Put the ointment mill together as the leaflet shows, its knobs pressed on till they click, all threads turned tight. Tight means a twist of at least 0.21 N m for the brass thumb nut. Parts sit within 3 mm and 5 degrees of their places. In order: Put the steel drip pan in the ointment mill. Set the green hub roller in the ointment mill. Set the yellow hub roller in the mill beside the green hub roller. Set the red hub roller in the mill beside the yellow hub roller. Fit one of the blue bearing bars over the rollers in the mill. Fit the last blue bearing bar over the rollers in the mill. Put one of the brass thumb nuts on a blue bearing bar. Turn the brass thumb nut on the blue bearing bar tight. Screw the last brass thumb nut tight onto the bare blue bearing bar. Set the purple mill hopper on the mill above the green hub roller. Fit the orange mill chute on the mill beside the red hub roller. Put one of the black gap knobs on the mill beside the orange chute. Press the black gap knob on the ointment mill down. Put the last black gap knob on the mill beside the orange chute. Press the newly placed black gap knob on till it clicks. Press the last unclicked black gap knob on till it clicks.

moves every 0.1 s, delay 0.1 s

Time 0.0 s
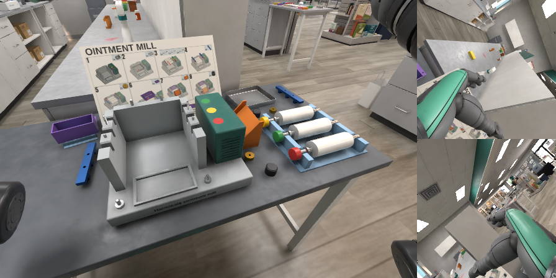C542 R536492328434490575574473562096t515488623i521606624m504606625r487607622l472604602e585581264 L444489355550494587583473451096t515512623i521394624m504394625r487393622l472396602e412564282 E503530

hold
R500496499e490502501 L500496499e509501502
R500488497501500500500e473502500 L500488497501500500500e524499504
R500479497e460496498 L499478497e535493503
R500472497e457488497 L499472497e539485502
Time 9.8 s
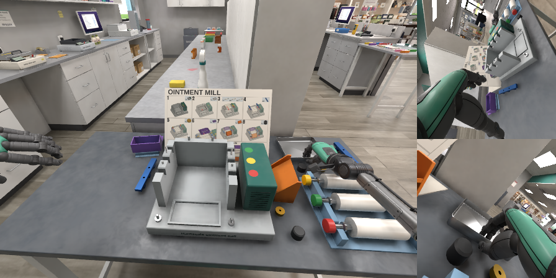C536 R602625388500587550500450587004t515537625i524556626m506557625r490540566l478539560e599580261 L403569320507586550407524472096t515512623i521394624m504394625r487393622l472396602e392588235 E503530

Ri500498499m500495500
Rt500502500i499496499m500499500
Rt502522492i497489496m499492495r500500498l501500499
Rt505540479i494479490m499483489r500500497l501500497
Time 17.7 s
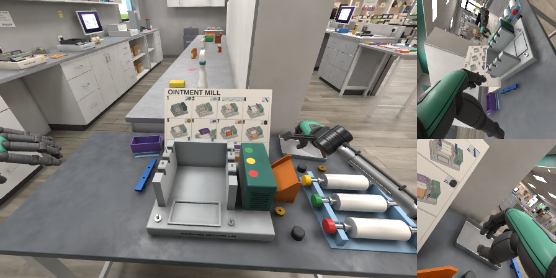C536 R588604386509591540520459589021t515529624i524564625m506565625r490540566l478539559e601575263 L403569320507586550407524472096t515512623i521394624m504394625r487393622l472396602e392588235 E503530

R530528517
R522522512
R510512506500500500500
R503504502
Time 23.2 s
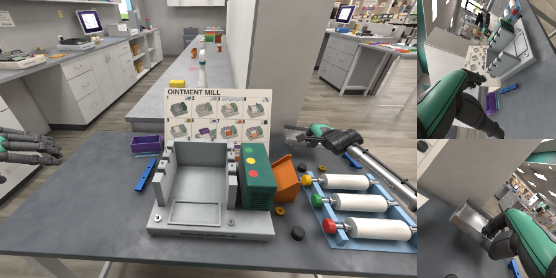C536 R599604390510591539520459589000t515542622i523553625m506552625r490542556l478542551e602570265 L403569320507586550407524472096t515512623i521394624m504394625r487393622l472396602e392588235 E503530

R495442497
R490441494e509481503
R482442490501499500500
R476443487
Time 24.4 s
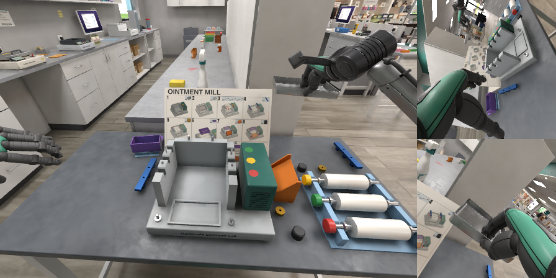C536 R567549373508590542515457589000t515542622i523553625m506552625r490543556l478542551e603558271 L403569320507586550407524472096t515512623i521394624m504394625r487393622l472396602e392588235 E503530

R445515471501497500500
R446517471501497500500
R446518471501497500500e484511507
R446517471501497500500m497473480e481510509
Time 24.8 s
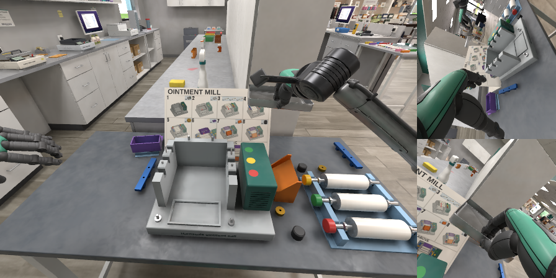C536 R544555362506590543512456589000t516542622i523553625m506552625r490543556l478542551e598563273 L403569320507586550407524472096t515512623i521394624m504394625r487393622l472396602e392588235 E503530

R446517472501497500500e478511510
R446518471e474512511
R447517471501498500500e471512511
R447517471501497500500t505541473e469511511
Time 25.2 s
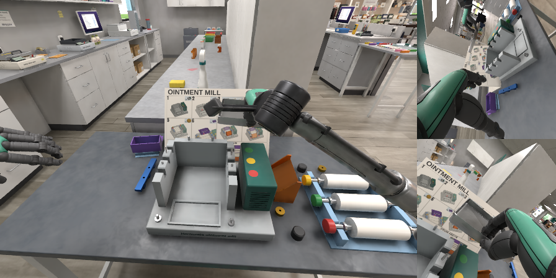C536 R522563351505589544509455589000t515542622i523553625m506552625r490543556l478542551e588568278 L403569320507586550407524472096t515512623i521394624m504394625r487393622l472396602e392588235 E503530

R447517471501497500500e467511511
R447517472501497500500e464510510
R448518472501497499500e463510507
R452521474501497499500e465510504
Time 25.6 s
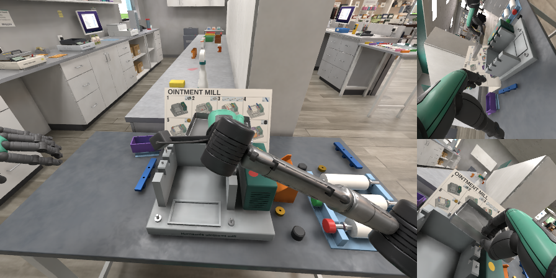C536 R500570339503589546506454589000t515541622i523553625m506552625r490543556l478542551e573572282 L403569320507586550407524472096t515512623i521394624m504394625r487393622l472396602e392588235 E503530

R469526483501498500500e480511499
R488529492e496511494
R500519499
hold
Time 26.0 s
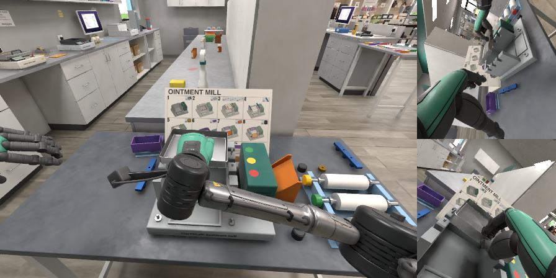C536 R490581333503589546504454589000t515541622i523553625m506552625r490543556l478542551e569576281 L404569320507586550407524472096t515512623i521394624m504394625r487393622l472396602e392588235 E503530

R500500500
hold
R500500499501500500500
R502503496503498498500
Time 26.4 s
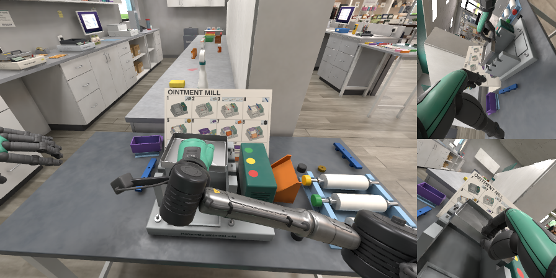C536 R490582334502589546504454589000t515541622i523553625m506552625r490543556l478542551e569577280 L403569320507586550407524472096t515512623i521394624m504394625r487393622l472396602e392588235 E503530

R503506493505497497500
R502504494
R500502497502499499500
R499508500
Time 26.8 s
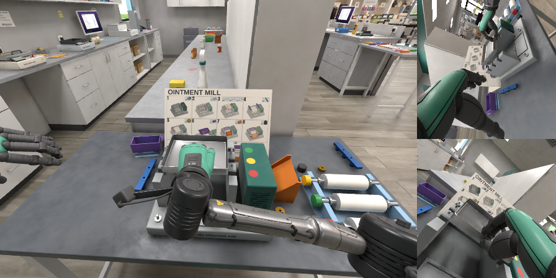C536 R490584332503587550500450587000t515541622i523553625m506552625r490543556l478542551e571577279 L403569320507586550407524472096t515512623i521394624m504394625r487393622l472396602e392588235 E503530

R500517502
R501524502
R501526501e505507494
R501532501e505507493
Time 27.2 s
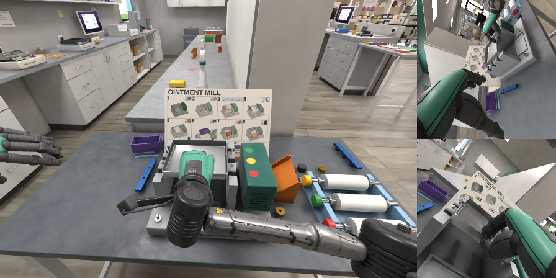C536 R490591333504587550500450587000t515541622i523553625m506552625r490543556l478542551e572580277 L403569320507586550407524472096t515512623i521394624m504394625r487393622l472396602e392588235 E503530

R500537501e504509492
R500539501t504540474m497473479e503510490
R500537501e502510491
R500530501
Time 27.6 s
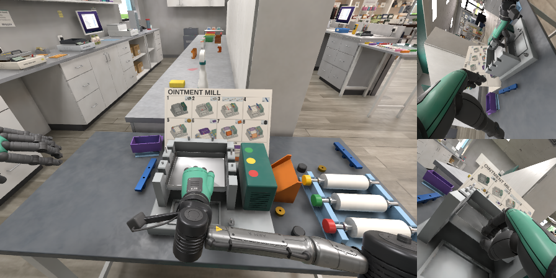C536 R490606333504587550500450587000t515541622i523553625m506552625r490543556l478542551e573584274 L403569320507586550407524472096t515512623i521394624m504394625r487393622l472396602e392588235 E503530

R500523501
R500511501
hold
hold
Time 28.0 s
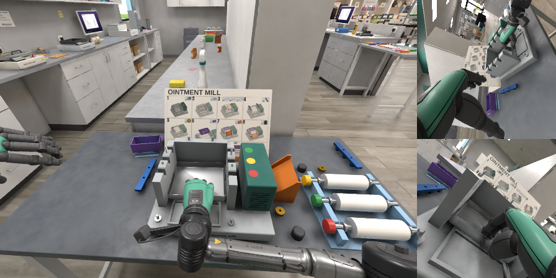C536 R490614334503586550500450586000t515542622i523553625m506552625r490543556l478542551e573585272 L403569320507586550407524472096t515512623i521394624m504394625r487393622l472396602e392588235 E503530

hold
R501504500
R501507501t502531483i496481491m498478485
Rt500511496i499493498m499492496
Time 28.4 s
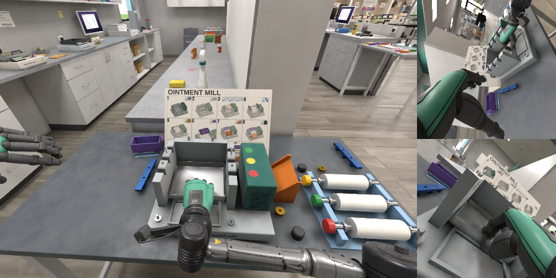C536 R490614334503586551500449586000t515542622i523554625m506552625r490543556l478542551e573585272 L403569320507586550407524472096t515512623i521394624m504394625r487393622l472396602e392588235 E503530

R501506501t500499500i499500500m500501500
R500505501t500498500i499500499
R500504501t500499500i499498499
R500503501t500498501i499498499m500499499
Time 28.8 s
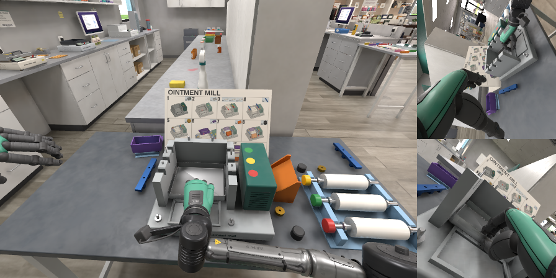C536 R490614334503586551500449586000t515542621i523557626m506556626r490543556l478542551e573586272 L403569320507586550407524472096t515512623i521394624m504394625r487393622l472396602e392588235 E503530

R501502501t500494501i499502499m500502499
Rt500487502i500507499m500509498r500498503l500498504
Rt500485503i500508499m500510498r500497504l500499503
R500502500t500483504i501505500m500507500r500498506l501498506
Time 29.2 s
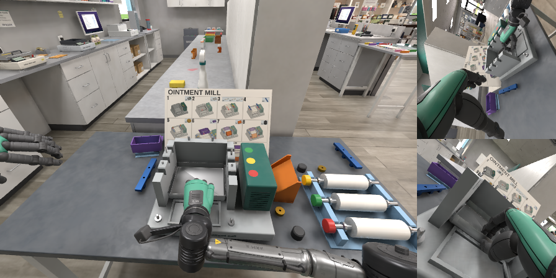C536 R490614334503586551500449586007t515540621i523561625m506561625r490542558l478541552e573585272 L403569320507586550407524472096t515512623i521394624m504394625r487393622l472396602e392588235 E503530

Rt500482504i501500500m500501500l500499503
R500502498t500481504m500498501
R500492495t500480504r500500502l500500502
R500481493t499479504i500500501r500500502
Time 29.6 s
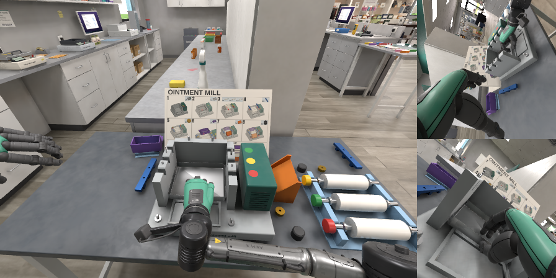C536 R490613334503586551500449586015t516534623i524563625m506564625r490540563l478539556e573585272 L403569320507586550407524472096t515512623i521394624m504394625r487393622l472396602e392588235 E503530

R500472494t499495501r500500502e501492507
R500472496t500508499r500500502l501500502
R500481497t500512499
hold
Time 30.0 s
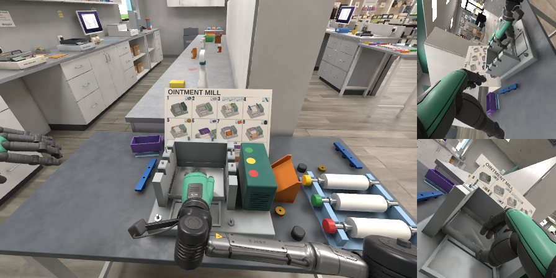C536 R490603332504586551500449586025t515524625i524564626m506563625r490540565l479539559e573583274 L403569320507586550407524472096t515512623i521394624m504394625r487393622l472396602e392588235 E503530

hold
hold
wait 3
R500500501
hold
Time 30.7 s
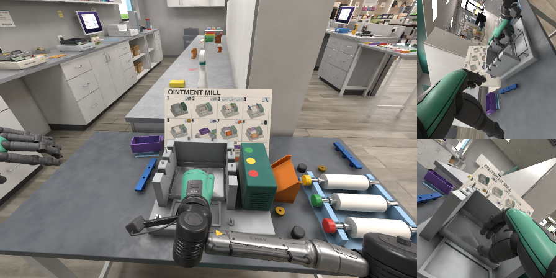C536 R490602332504586550500450586019t515530625i524564626m506563625r490540566l479539560e573583274 L403569320507586550407524472096t515512623i521394624m504394625r487393622l472396602e392588235 E503530

R500500500
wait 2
Rt500499500i500502500
Rt500490501i500512502m500507501r500499505l500499501
R500500500t500475502i499527502m500521503r499501525l501497513
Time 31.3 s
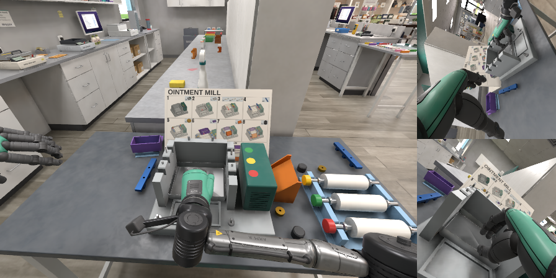C536 R490602332504586550500450586024t515528625i524567626m506565626r490540567l479539560e573583274 L403569320507586550407524472096t515512623i521394624m504394625r487393622l472396602e392588235 E503530

Rt500465499i498532499m498534501r496527550l499509538
Rt500468497i497529496m498534499r497557549l493541547
Rm498523497r499558529l491562529
Rr501536507l494551506
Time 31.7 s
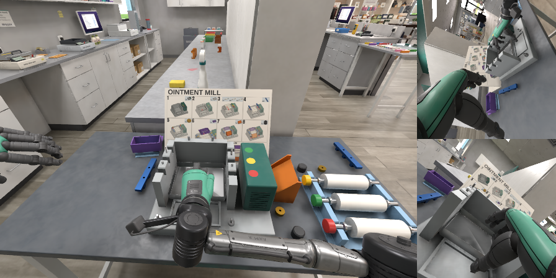C536 R490602332504586550500450586096t515490624i521604625m505603626r487588624l473575610e573583274 L403569320507586550407524472096t515512623i521394624m504394625r487393622l472396602e392588235 E503530

Rr501517498l499526494
Rr500509498l501510495
Rl500506497
hold
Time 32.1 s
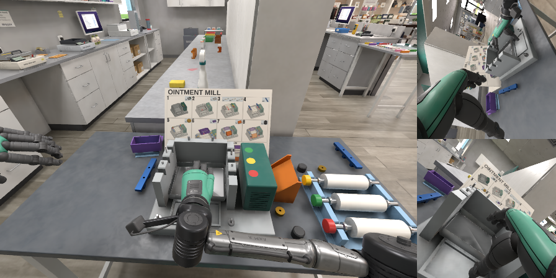C536 R490602332504586550500450586096t515488623i521606624m504607625r488606622l472603603e573583274 L403569320507586550407524472096t515512623i521394624m504394625r487393622l472396602e392588235 E503530

hold
Rr500501500
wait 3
R510488500499500500500t500501500i500499500m500499500r500499500
R521476500498500500500t500503501i500498501m500497500r500497500l500498501
R534467501497501501500t500502501i500498501e529486500
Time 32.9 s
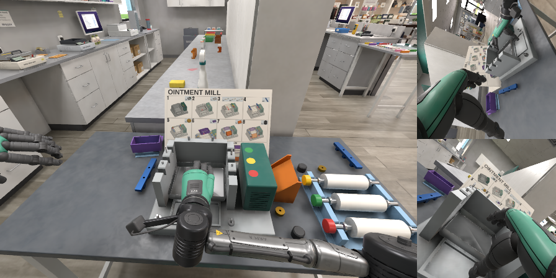C536 R493599332504587550500450587096t515489623i521605624m504606625r488606622l472604602e577581274 L403569320507586550407524472096t515512623i521394624m504394625r487393622l472396602e392588235 E503530

R542466501496501501500t500503501i500497501m500496500r500496500l500498501e535483497
R549468502496501500500e541481491
R553471502496501500500i500498500l500501500e544481485
R555475502495501500500t500505501i500498500r500498500l500498501e545480480
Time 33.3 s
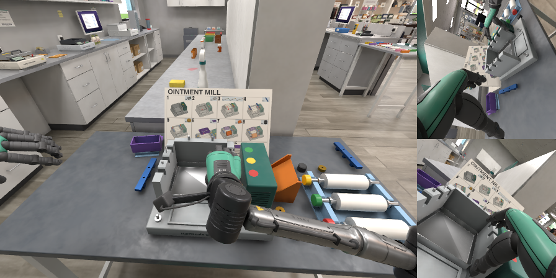C536 R510586332503589545501455589095t515492624i521602625m504602625r488602622l472602604e593574271 L403569320507586550407524472096t515512623i521394624m504394625r487393622l472396602e392588235 E503530

R555478501495501501500t500516503i500492502m500496501r500496500l501496502e544479476
R556483502495501501500t500503500i500497500m500496500l500499501e544476470
R558490502495501500500t500511501i500493501m500496500r500496500l500499501
R558501502495501500500t500493498i500503499m500499500r500498500
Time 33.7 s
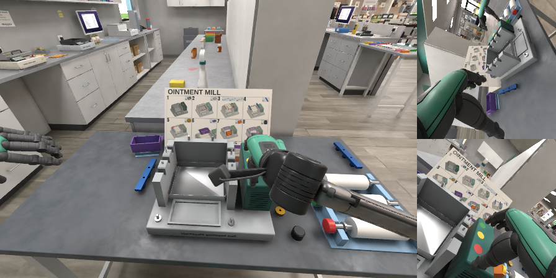C536 R533578332503592539502461592081t515501626i521596626m504598626r488598622l472599605e611564258 L403569320507586550407524472096t515512623i521394624m504394625r487393622l472396602e392588235 E503530

R558511502495501501500t500498499i500499499m500496500r500497500l500497502
R558516502496501501500t501508500i500496500m500496500
R557518502496501500500t500499500i500500499m500499500l500498501
R557519501496501500500t500499500i500501500m499500500r500497500
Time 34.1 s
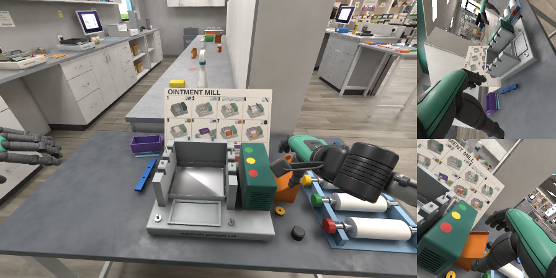C536 R556583332502594533503467594075t515504626i521593626m504594625r488595622l472596607e623553239 L403569320507586550407524472096t515512623i521394624m504394625r487393622l472396602e392588235 E503530

R557519502495502501500t500508500i500494500m500496500r500496500l500497501
R557520502495502501500t500497499i500498500m500498500r500498500l500499500
R556520502495501500500t500499499i500496500m500495500r500496500l500497501
R556520502496501500500t500498499i500499500
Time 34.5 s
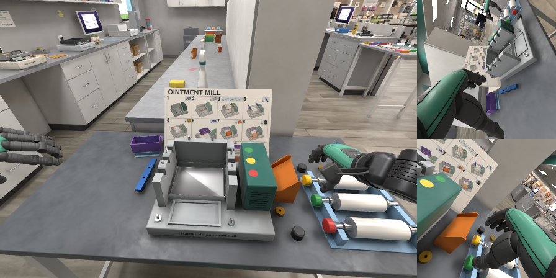C536 R579591333502596526506473596072t515504625i521591626m504592626r488592622l472593608e627541226 L403569320507586550407524472096t515512623i521394624m504394625r487393622l472396602e392588235 E503530

R556519502496501501500i500496500m500495500r499496500l500497501
R556519501495501501500t500503500l500498501
R553519501496501500500t500506500r500497500l500498501
R542519501497501500500t501524498i500489500m500494499r500498500
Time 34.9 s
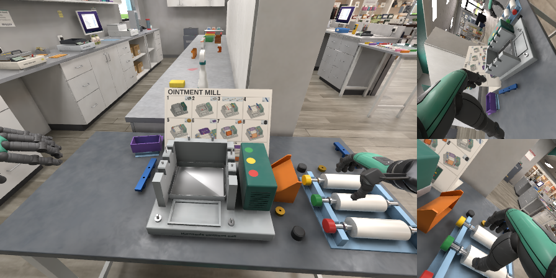C536 R602599333501598520507480598068t515505625i521587626m504587626r487588622l472590609e628536221 L403569320507586550407524472096t515512623i521394624m504394625r487393622l472396602e392588235 E503530

R528517501498501500500t500502500i500499500m500499500
R514510500l500501500
hold
R500500500
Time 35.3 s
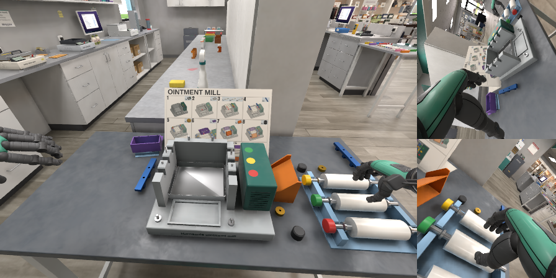C536 R612605333501598518508482598060t515510625i521585626m504586625r487586622l472589609e628536221 L403569320507586550407524472096t515512623i521394624m504394625r487393622l472396602e392588235 E503530

hold
R500501500
R500510497499499500500
R500520495
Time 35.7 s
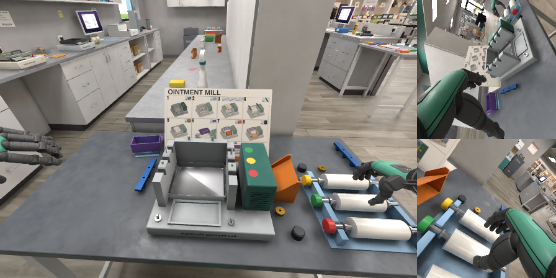C536 R612605333501598518508482598063t515508625i521586626m504586626r487586622l472589609e628537222 L403569320507586550407524472096t515512623i521394624m504394625r487393622l472396602e392588235 E503530

R500527497
R500528500
R500525502
R500519502
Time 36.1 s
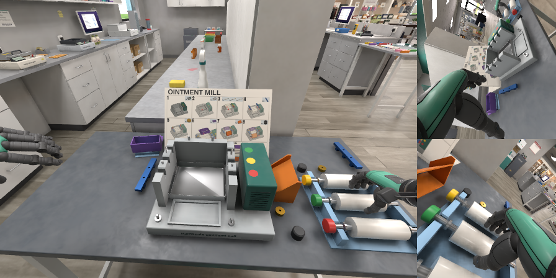C536 R612616332501599517507483598063t515508625i521586626m504586626r487586622l472589609e627541224 L403569320507586550407524472096t515512623i521394624m504394625r487393622l472396602e392588235 E503530

R501511501500500499500
hold
R500500500
Rt500502500i500498500m500497500r500497500l500499500
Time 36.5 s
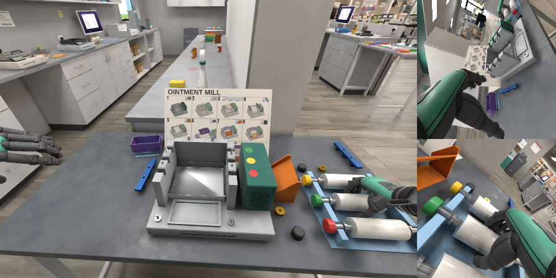C536 R612620332502599517507483598063t515508625i521586626m504586626r487586622l472589609e627543224 L403569320507586550407524472096t515512623i521394624m504394625r487393622l472396602e392588235 E503530

Rt500504500i500496500m500495500r500495500l500497500
Rm500495500r500495500l500498500
Rt500504500i500496500m500495500r500495500l500501499
Rt500504500i500495500m500495500r500495500
